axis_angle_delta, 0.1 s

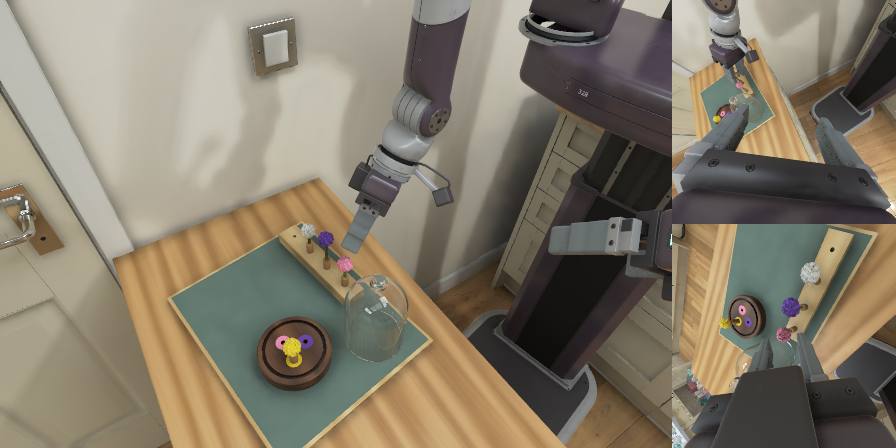R 443 -246 135, 48 -7 -87, -77 -51 -39, 37. L 373 53 300, -20 -65 -73, -69 62 -37, 94. Camera 778 92 651, -46 -53 -71, -75 67 -1

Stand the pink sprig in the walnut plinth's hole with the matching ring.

right position: 0.5 -0.1 -1.0; rotation: -0.61 0.77 -0.19 0.2
left position: 0.1 0.0 -0.1
